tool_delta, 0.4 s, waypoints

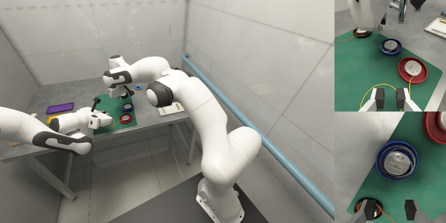R -303 631 856, 0 100 0, -63 0 -77, 40. L -377 621 664, 44 45 78, 87 0 -49, 16. Camera 719, 0 67 74, 100 0 0

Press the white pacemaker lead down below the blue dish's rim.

R501505502496500506501 L500500500500499500500
